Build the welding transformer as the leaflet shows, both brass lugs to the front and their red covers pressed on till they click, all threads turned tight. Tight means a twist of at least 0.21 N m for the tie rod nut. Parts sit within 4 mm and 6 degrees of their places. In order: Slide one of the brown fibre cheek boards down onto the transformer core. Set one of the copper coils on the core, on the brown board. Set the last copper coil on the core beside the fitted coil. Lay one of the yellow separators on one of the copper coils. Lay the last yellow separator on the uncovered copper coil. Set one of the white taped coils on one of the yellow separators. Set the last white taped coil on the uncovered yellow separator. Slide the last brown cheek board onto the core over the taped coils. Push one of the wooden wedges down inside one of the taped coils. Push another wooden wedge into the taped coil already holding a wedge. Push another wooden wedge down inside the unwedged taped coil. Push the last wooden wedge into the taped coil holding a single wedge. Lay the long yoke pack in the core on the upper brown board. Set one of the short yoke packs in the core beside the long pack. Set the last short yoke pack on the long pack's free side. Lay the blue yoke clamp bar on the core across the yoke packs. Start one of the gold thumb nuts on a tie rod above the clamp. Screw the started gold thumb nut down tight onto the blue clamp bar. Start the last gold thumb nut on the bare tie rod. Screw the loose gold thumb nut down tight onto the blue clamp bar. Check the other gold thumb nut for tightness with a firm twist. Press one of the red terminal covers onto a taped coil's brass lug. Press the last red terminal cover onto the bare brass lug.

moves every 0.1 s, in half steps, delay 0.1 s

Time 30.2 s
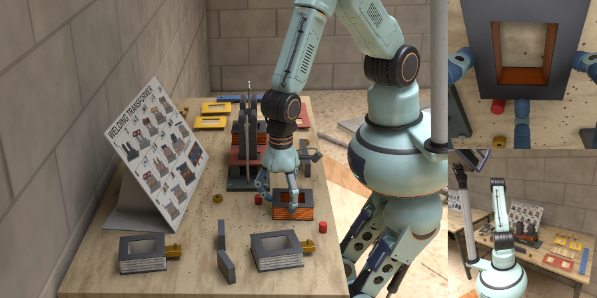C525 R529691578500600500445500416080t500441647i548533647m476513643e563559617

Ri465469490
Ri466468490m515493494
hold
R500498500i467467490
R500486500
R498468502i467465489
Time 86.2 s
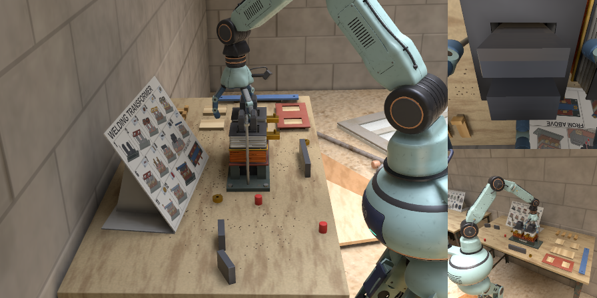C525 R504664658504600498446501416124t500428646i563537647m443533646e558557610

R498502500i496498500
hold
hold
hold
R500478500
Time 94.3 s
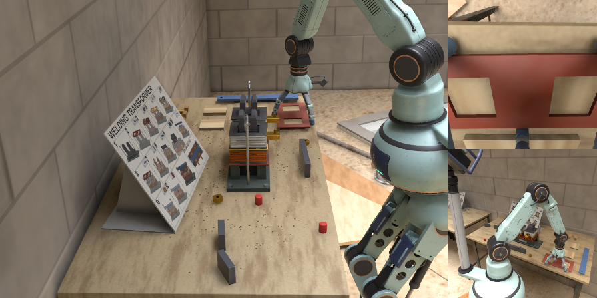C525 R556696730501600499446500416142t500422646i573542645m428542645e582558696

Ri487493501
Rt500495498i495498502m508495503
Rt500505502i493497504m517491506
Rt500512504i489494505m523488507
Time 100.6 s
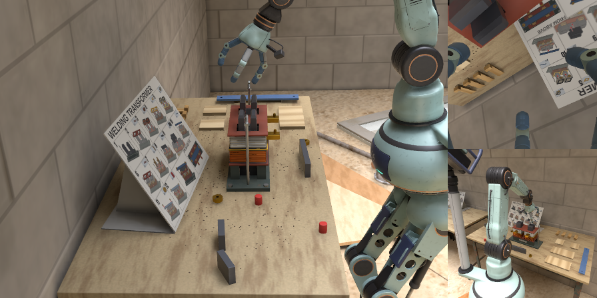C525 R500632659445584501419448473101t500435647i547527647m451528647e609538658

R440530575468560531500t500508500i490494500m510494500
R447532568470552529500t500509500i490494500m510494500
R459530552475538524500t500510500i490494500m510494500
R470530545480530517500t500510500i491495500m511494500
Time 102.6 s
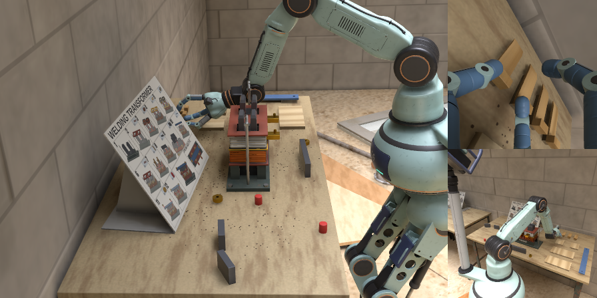C525 R458685707407538505486454588048t500468647i528516647m472516647e552586686

R485526494
R483532494
R488528498
R496516501
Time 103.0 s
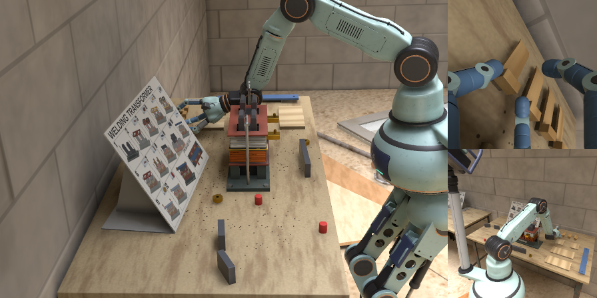C525 R455691706407538505485454588048t500468647i528516647m472516647e549591686

R498506500
hold
R500500500
hold
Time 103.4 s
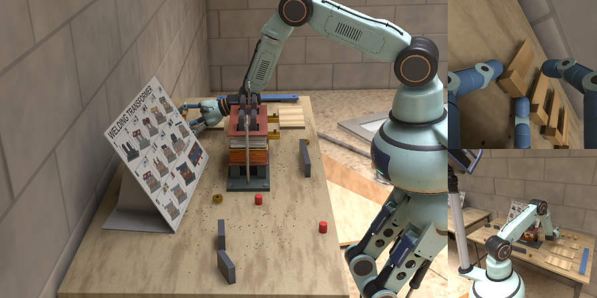C525 R454692706407538505486454588048t500468647i528516647m472516647e549592686

hold
hold
R500500502
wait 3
Rt500513500i490494500m510494500
hold
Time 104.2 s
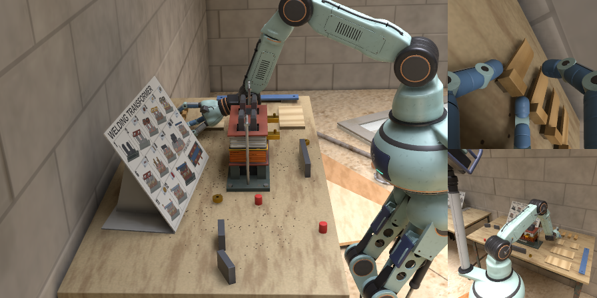C525 R455692706407538505486454588048t500468647i527516647m472516647e549592686

Rt500513500i489494500m511494500
Rt500500499i489494499m500500499
Rt500505497i497498498m506495497
Rt500510495i493496495m512490493
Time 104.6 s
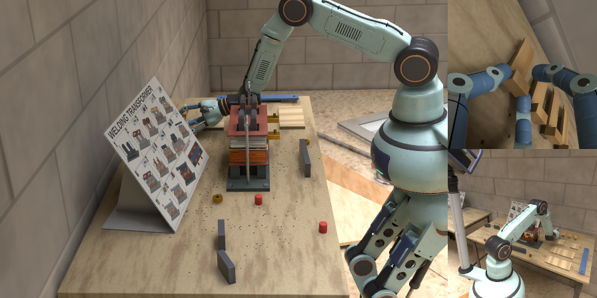C525 R455692706407538505486454588028t500477648i515509647m478514648e549592686

Rt500515494i490494493m518488491
Rt500515494i490494494m517487491
Rm515485491
Ri498499499m512483492
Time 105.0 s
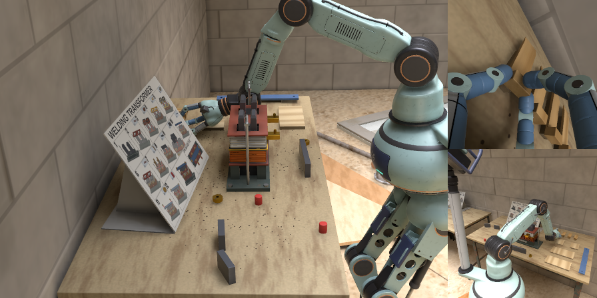C525 R455692706407538505486454588018t500479646i506504641m483516646e549592686

Rm511482492
hold
Rm511481492
R502486500
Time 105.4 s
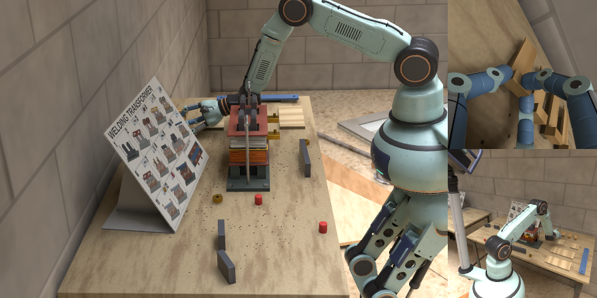C525 R455692706407538505486454588018t500479647i506503640m483516646e549592686

R502464500502500502500
R501434496502504498500i498500499m511480492
R505404491500508488500
R513386480501512476500
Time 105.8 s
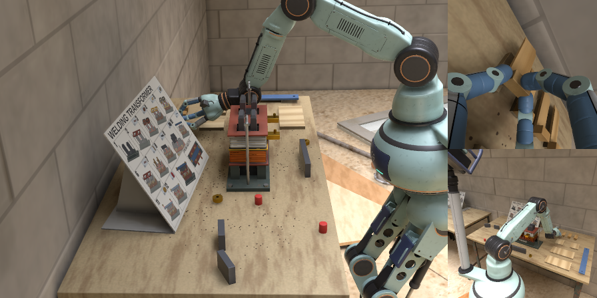C525 R455682705408539507487454588018t500479647i506504640m481515646e555580682

R524382466501514462500
R537396448501512449500
R550414428502508443500
R552430414502504441500
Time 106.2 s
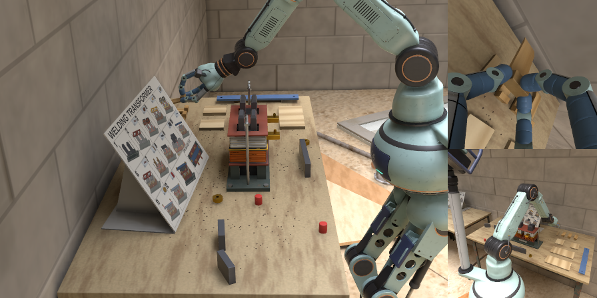C525 R462659697425564515481457588018t500479647i505504640m480514647e572557669

R549438402502504441500
R541444391498506442500
R531442393490510443500
R527446393484512444500m512480491
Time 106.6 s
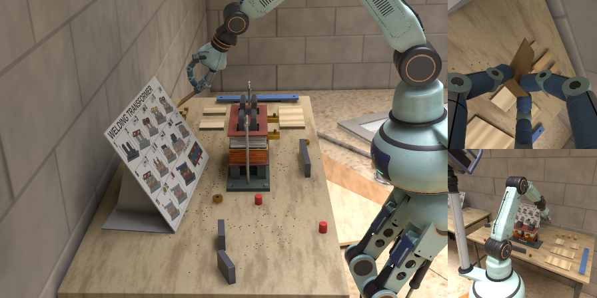C525 R473647679454587518470466589018t500479647i505504640m480514647e577552661

R527450389480512442500
R531458389479508440500
R537468388479504436500
R545480391481498438500
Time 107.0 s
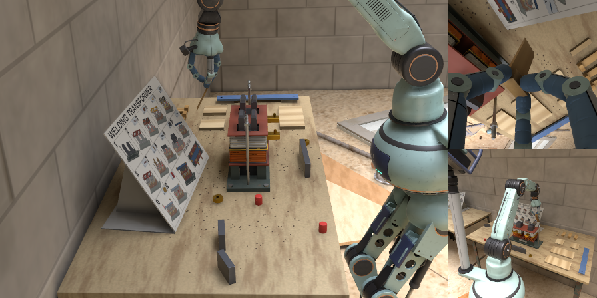C525 R482635653501600506468494594018t500479647i504504640m480513647e565563654

R550488394486490447500
R548496410490488461500
R540506438495490477500
R526510468498494488500
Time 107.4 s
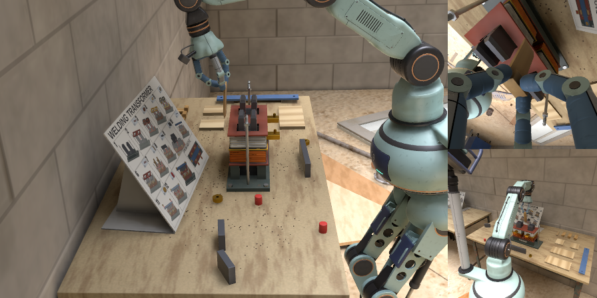C525 R493632632534594500463513592018t500479647i504503640m480513647e557573646

R512506486
hold
hold
hold
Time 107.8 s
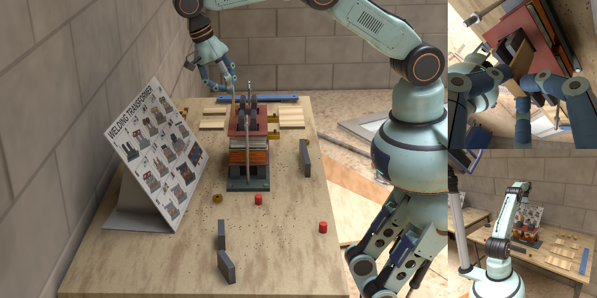C525 R496633629537593500462515591018t500479647i504503640m480513647e558573645

hold
R506510499500498498500
R510520497499496496500
R509526495
R506532497500498500500
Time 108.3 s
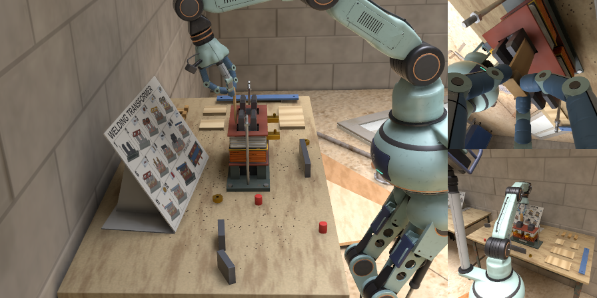C525 R497636629538592501461516591018t500479647i504503640m480513647e558572645

R504546499
R502558500500500502500
R502568500501500504500
R502572500501500504500
